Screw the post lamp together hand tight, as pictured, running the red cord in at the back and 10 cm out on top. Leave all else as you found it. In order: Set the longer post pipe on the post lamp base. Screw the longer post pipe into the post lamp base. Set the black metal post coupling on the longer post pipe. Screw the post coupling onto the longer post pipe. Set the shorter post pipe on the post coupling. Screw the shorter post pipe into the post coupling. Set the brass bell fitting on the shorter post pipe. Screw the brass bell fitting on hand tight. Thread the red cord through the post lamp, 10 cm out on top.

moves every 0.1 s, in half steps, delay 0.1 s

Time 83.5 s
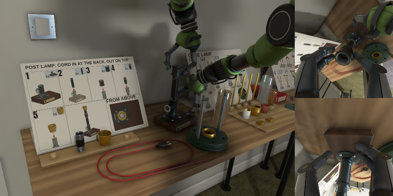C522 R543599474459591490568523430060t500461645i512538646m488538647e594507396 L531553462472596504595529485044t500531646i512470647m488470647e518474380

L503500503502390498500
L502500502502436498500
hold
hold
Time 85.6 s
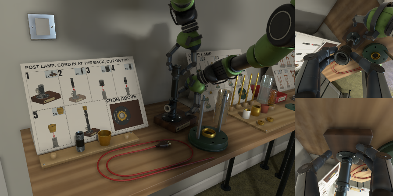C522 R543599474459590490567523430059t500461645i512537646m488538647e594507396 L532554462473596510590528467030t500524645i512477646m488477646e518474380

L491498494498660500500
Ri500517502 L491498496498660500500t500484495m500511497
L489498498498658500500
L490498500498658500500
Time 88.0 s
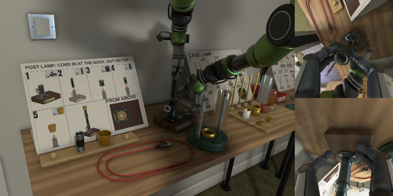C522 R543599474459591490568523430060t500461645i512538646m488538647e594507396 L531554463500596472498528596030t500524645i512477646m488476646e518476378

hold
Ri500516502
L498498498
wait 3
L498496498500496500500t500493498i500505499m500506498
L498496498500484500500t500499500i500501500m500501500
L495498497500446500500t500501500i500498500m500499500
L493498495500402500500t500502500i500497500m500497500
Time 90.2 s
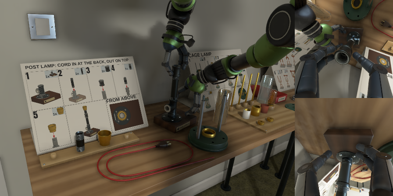C522 R543599474459591490568523430060t500461645i512538646m488538647e594507396 L531554462518596522438529427043t500531645i512470646m488470647e519473380

L503498495498344500500
L503500495498344500500
L503500497498342498500
L503500497498342498500
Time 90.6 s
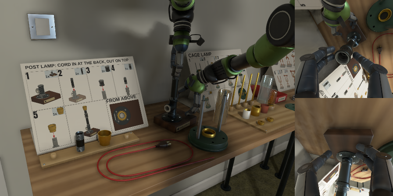C522 R543599474459591490568523430060t500461645i512538646m488538647e594507396 L531554462496596528513529405043t500531645i512470646m488470647e518473380

L504500499500342498500
L504500501500342498500
L504500501500342498500
L503498503500342498500
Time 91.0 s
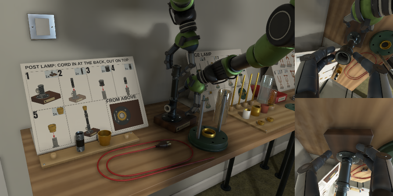C522 R543599474459591490568523430060t500461645i512538646m488538647e594507396 L531554462476596516580529447043t500531645i512470646m488470647e518473380

L503500503500342498500
L501500506502350498500
L503500503502390498500i500499501
L502500502502436498500
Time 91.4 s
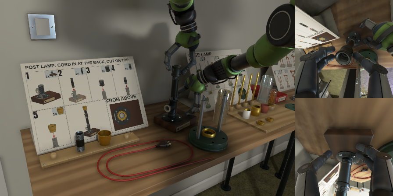C522 R543599474459591490568523430060t500461645i512538646m488538647e594507396 L531554462472596493593529523043t500531645i512470646m488470647e518474379

hold
L500500500502490500500
hold
hold
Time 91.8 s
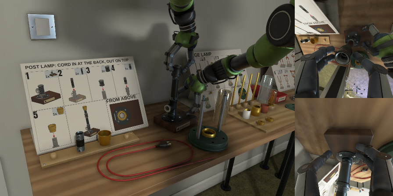C522 R543599474459591490568523430060t500461645i512538646m488538647e594507396 L532554462475596488587527540044t500531645i512469647m488470647e518476379

hold
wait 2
L500500498500502500500t500496501i500506500m500505500
hold
L500500498500504500500t500496500i500506500m500505500
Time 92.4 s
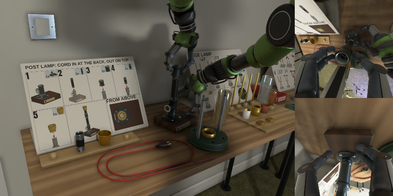C522 R543599474459591490568523430060t500461645i512538646m488538647e594507396 L532554462475596489587527540040t500529646i512472647m488472647e518476378

Lt500499500i500501500m500501500
L500500498500504500500t500492498i500505499m500504499
L500500498500504500500t500484495i500510497m500510497
L500500498500506500500t500477491i500516494m500516495
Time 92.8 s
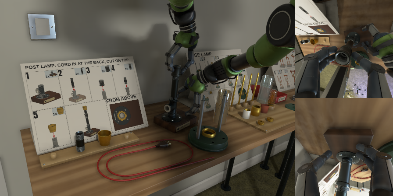C522 R543599474459591490568523430060t500461645i512538646m488538647e594507396 L532554462475596489588527539033t500527645i512477647m488476646e518476378

L500498498498512500500t500481493i500512496m500513496
L499498496498546500500t500481494i500513496m500514496
L499498494498586500500
L498498492500622500500
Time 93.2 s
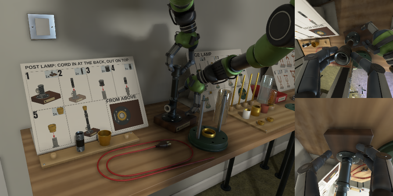C522 R543599474459590490567523430060t500461645i512538646m488538647e594507396 L532554462473596492592528527030t500525645i512478646m488477646e518476379

L498498490500644500500
L496498491500654500500
L494498491498658500500
L494498491498658500500t500482494i500512496m500512496
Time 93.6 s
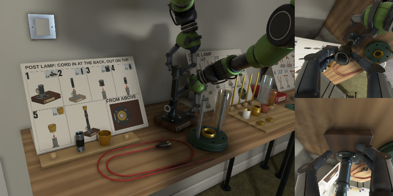C522 R543599474459590490567523430059t500461645i512538646m488538647e594507396 L532554462475596513586528458030t500525645i512478646m488477646e518475379

L492498493498660500500
L491498494498660500500
Ri500517502 L489498496498660500500t500483495
L489498496498660502500
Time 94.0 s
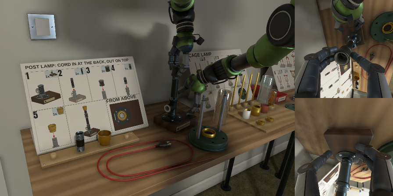C522 R543599474459590490568523430059t500461645i512538646m488538647e594507396 L532554462493596528525529407030t500525645i512478646m488477646e518473380

L489498498498660502500
L490498500498660502500
L490498502498660502500
Ri500517502 L491498504498658502500
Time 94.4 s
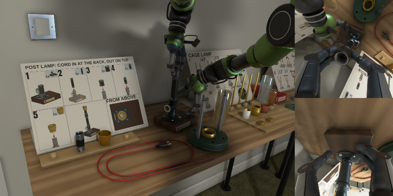C522 R543599474459591490568523430059t500461645i512538647m488538647e594507396 L531554462517596523446528421030t500525645i512478646m488477646e518473380

L493498506500658502500
L493498506500658502500
L495498505500660502500
L497498507502660502500
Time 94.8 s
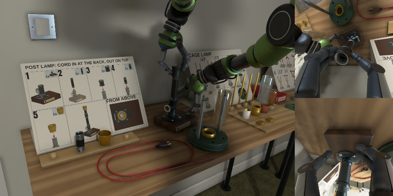C522 R543599474459591490568523430060t500461645i512538647m488538647e594507396 L531554462528596503405528488030t500525645i512478646m488477646e519473380

L499498506502660502500
L501498506502658500500
L503498505502658500500
L503498503502658500500
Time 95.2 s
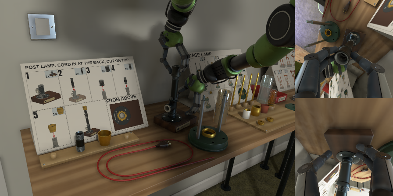C522 R543599474459591490568523430060t500461645i512539647m488538647e594507396 L531554462521596481429528565030t500525645i512478646m488477646e519475379

Ri500516501 L505498503502650500500
L502498502502610500500
L500498502502566500500
L500498500
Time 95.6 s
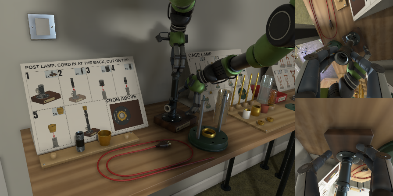C522 R543599474459591490568523430060t500461645i512538647m488538647e594507396 L531554463502596472491528596030t500525645i512478646m488477646e518476378

hold
hold
Lt500485495i500511496
hold
Lt500489497i500509498m500510498
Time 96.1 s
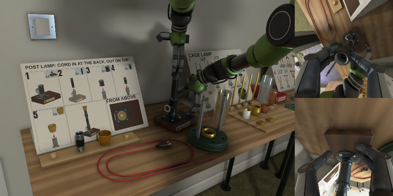C522 R543599474459591490568523430060t500461645i512538647m488538647e594507396 L531554463500596473498527596030t500525645i512478646m488476646e518477378

Ri500516501 L498498500498496500500t500496499i500503499m500503499
L498498498498484500500t500501500i500499500m500499500
L496498499500446500500t500502500i500498500m500498500
L495500497500404500500t500503500i500497500m500497500
L495500495500370500500t500504500i500496500m500497500
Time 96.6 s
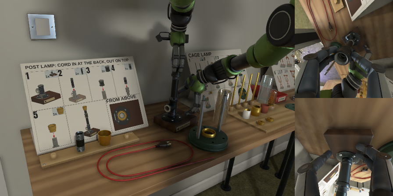C522 R543599474459591490568523430060t500461645i512538646m488538647e594507396 L531554463503596472490528596034t500527645i512476646m488474646e518476378

L495500495500354500500
L495500495500348502500
L495500497500344502500i500497500m500499500
L495500495500344502500t500501500m500499500
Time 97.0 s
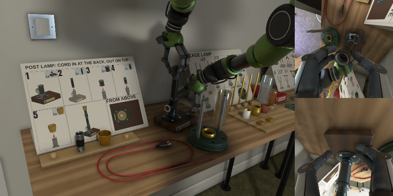C522 R543599474459591490568523430060t500461645i512538646m488538647e594507396 L531554462521596481430529565041t500530645i512472646m488471646e518476378

L495498495500344502500m500499500
L497498495500344502500m500499500
L499500494498344502500m500499500
L500500492498344502500
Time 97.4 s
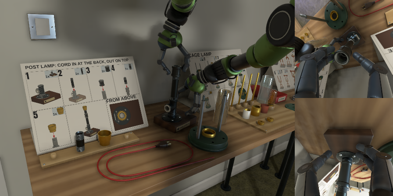C522 R543599474459591490568523430060t500461645i512538646m488538647e594507396 L531554462528596503405529491043t500531645i512470646m488471646e518475379

L500500492498346502500
L501498494498346500500
L503498493498346500500
L503498495498344500500
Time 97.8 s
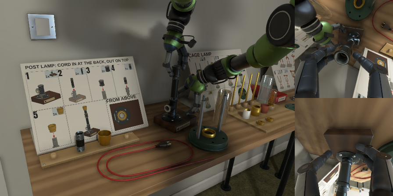C522 R543599474459591490568523430060t500461645i512538646m488538647e594507396 L531554462516596523443528423044t500531645i512470646m488470646e519473380

L503500495498344500500
L503500497498344498500
L505500497500344498500
L504498499500344498500
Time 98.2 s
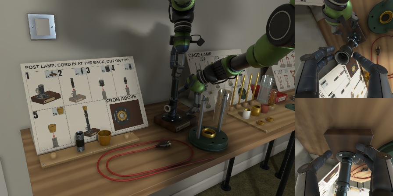C522 R543599474459591490568523430060t500461645i512538646m488538647e594507396 L531554462494596528519528406044t500531645i512470646m488470646e519472381

L504500499500344498500
L504500501500344498500
L503500503500344498500
L503500503500344498500
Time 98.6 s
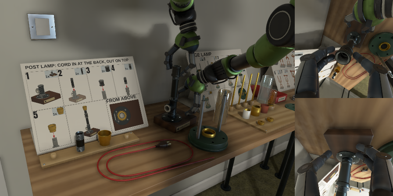C522 R543599474459591490568523430060t500461645i512538646m488538647e594507396 L531554462475596514582529451044t500531645i512470646m488470646e518473380

L501500504502346498500
L501500504502346498500
L501500506502352500500
L501500504502392498500
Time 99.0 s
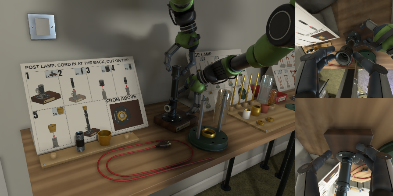C522 R543599474459591490568523430060t500461645i512538646m488538647e594507396 L531554462473596491592529528044t500531645i512470646m488470646e518475379

L503498503502436500500
hold
hold
hold
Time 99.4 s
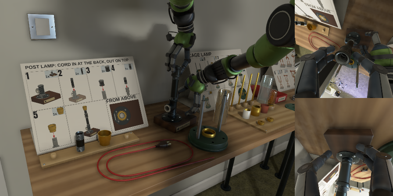C522 R543599474459591490568523430060t500461645i512538646m488538647e594507396 L532554463480596480569528567044t500531645i512470646m488470646e518476379

hold
L500500498500502500500t500497500i500504500m500504500
Lt500496500i500505500m500505500
L500500498500504500500t500496500
L500500498500504500500t500496500i500505500m500505500
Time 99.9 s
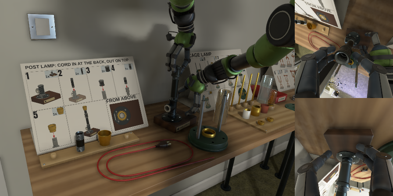C522 R543599474459591490568523430060t500461645i512538646m488538647e594507396 L532554463480596480568528568039t500529645i512473646m488473646e518476378

L500500498500506500500t500496500i500505500m500505500
Lt500498500i500502500m500502500
L500500498500504500500t500486496i500510497m500510497
L500500498500510500500t500475489i500518493m500518493
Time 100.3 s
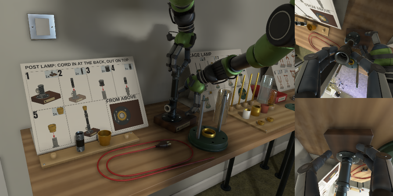C522 R543599474459591490568523430060t500461645i512538646m488538647e594507396 L532554462480596481570528566033t500527645i512477647m488476647e518476378

L500500498500542500500t500472488i500520492m500520492
L499500496500580500500i500520493m500521493
L501500494500614500500t500475490m500520493
L500500492498636500500
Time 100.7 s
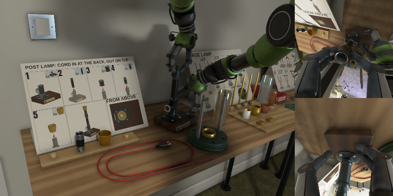C522 R543599474459590490568523430060t500461645i512538646m488538647e594507396 L532554463476596485580528553028t500524644i512478646m488478646e518476378

L498500492498646498500t500476490i500519493
L498500492498650498500t500476491
L496500491498650498500t500477491m500519493
L494498491498650498500
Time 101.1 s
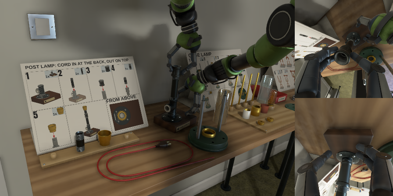C522 R543599474459590490567523430059t500461645i512538646m488538647e594507396 L532554462472596505595528485028t500524644i512478646m488478646e518474379

L492498493498650500500i500518494
L492498493498650500500
L491498494498650500500
L491500496498650500500
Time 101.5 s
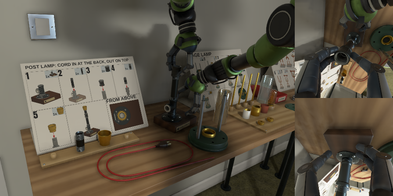C522 R543599474459590490568523430059t500461645i512538646m488538647e594507396 L532554462484596523555528421028t500524644i512478646m488478646e518473380

L491500498498652500500
L489498498498652502500
L490498500498652502500
L490498502500650502500
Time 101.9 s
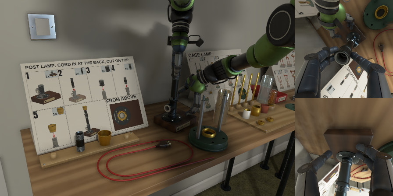C522 R543599474459591490568523430059t500461645i512538646m488538647e594507396 L531554462506596527481528406028t500524644i512478646m488478646e518471381

L492498502500650502500
L493498504500650502500
L495500505500650502500
L495500505500650502500
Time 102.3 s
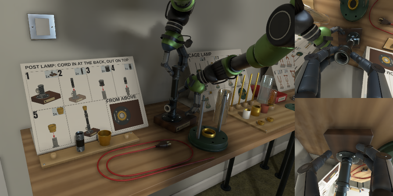C522 R543599474459591490568523430060t500461645i512538646m488538647e594507396 L531554462524596515419528448029t500524644i512478646m488478646e519472381

L497500505500650502500t500478492m500518494
L497500505502644502500
L498500498500608502500t500479493i500522492
Lt500482494i500524491m500513496
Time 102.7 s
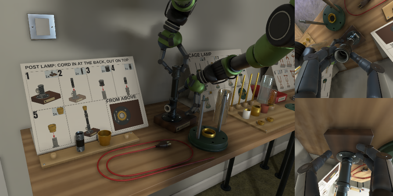C522 R543599474459590490567523430060t500461645i512539646m488538647e594507396 L531554463528596494406528521027t500522644i512474647m488481646e519472381

L493502487i500520493m500510496
Lt500486495i500518494m500506497
Lt500488496i500516495m500505498
Lt500490497i500515495m500504498
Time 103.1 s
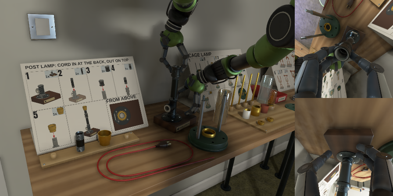C522 R543599474458590489567523429060t500461645i512539646m488538647e594507396 L531554464524596488415527546024t500521643i512474648m488485645e519474380

Ri500516502 Lt500492498i500511497m500503499
Lt500497499i500504499m500501499
Lt500501500i500499500m500499500
Lt500502500i500498500m500500499
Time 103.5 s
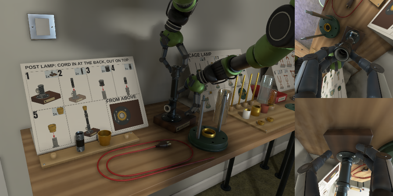C522 R543599474458590490567523430059t500461645i512538646m488538647e594507396 L531554464524596488416527546027t500522644i512473648m488482646e519474379

Lt500502500i500497500m500499499
Lt500503500i500496500m500499499
Ri500518502 Lt500514501i500490499m500485500
Lt500519501i500490499m500479500
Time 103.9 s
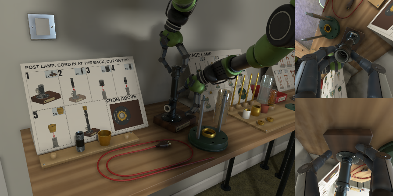C522 R543599474459590490567523430059t500461645i512537646m488538647e594507396 L531554463524596487416527547035t500526644i512469648m488477646e519475379

Lt500513501m500479500
Lt500505500m500491500
Ri500519502 Li500499500m500500501
hold
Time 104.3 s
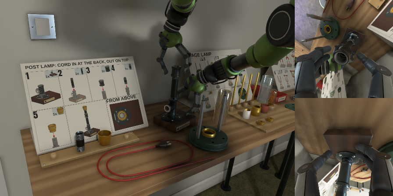C522 R543599474459590490568523430059t500461645i512537647m488538647e594507396 L530554462524596487416527546063t500541645i512461647m488459646e518475379

L500496498
L500476500500502502500
L498452498502504502500m500501500
Ri500520501 L488424490503506505500
L470410476505508505500
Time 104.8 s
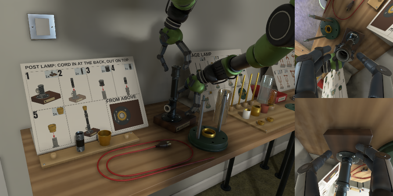C522 R543599474459590490568523430059t500461645i512537647m488538647e594507396 L530550463523596487416527547062t500541645i512461647m488461647e518476378

L434428449506510507500
L400458425506512507500
L376498408506512509500
Ri500521501 L367528403506512509500
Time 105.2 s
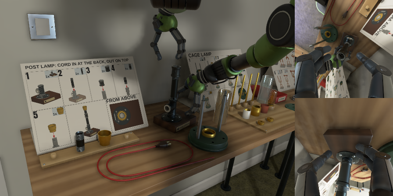C522 R543599474458590490568523430059t500461645i512537647m488538647e594507396 L520540455519598489418522553062t500541645i512461647m488461647e515488369

L369552403504512509500
L371568405504512509500
L374576408504512509500
Ri500521500 L376580408506512509500
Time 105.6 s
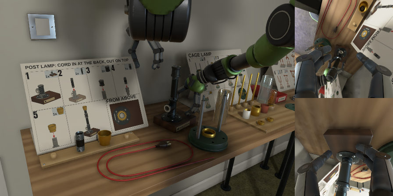C522 R543599474459590490568523430059t500461645i512537647m488538647e594507396 L500548441514599491421516558062t500541645i512461647m488461647e507502352

L377580410506512509500
L379580409506512509500
L379580409506512509500
Ri500521501 L379580409506512511500
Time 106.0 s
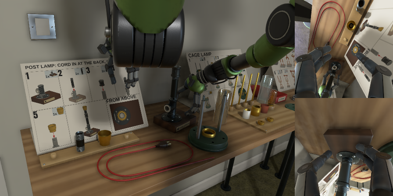C522 R543599474459590490568523430059t500461645i512538646m488538647e594507396 L480560427509599494424511564062t500541645i512461647m488461647e502510336

L379582409506512511500
L381580413508512510500
L394580422508512509500
Ri500522501 L411580435506510509500
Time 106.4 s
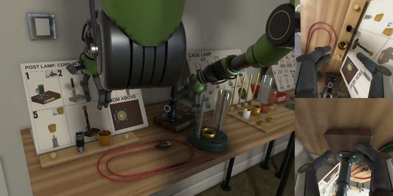C522 R543599474459590490568523430059t500461645i512538646m488538647e594507396 L461573413504600497428505569062t500541645i512461647m488461647e499514322

L441574455506508507500
L468564472503506505500
L487546486
L495528495
